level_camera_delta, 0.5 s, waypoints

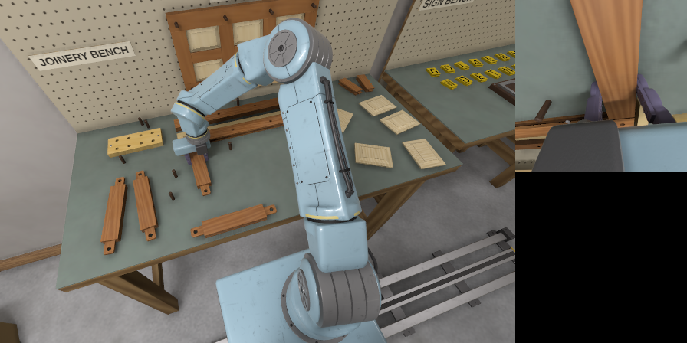R -174 622 516, 1 100 -2, -95 0 -32, 41. Base. Camera 634, 0 80 59, 100 0 0

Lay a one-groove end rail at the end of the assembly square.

R496500510502500501491
